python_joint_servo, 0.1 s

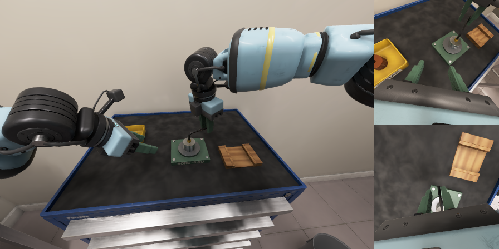R joints 150 17 -114 83 -67 87 122, 556 -116 85, 8 -17 -98, -90 -44 1, 24. L joints 117 47 -72 126 -102 67 32, 485 82 92, 43 -52 -74, -77 -64 0, 60. Torso joints 390. Base. Head -6 35. Camera 208 -9 350, 81 -9 -58, -11 -99 0
right.servo_j([2.612, 0.300, -1.997, 1.451, -1.172, 1.520, 2.121])
right.gripper.move(0.024)
left.servo_j([2.049, 0.826, -1.265, 2.202, -1.773, 1.166, 0.554])
left.gripper.move(0.060)
torso.move(0.390)
base.move(0.000, 0.000, 0.000)
head.move(-0.106, 0.618)

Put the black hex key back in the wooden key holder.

right.servo_j([2.628, 0.351, -1.989, 1.536, -1.213, 1.439, 2.174])
left.servo_j([2.050, 0.825, -1.266, 2.203, -1.774, 1.167, 0.557])
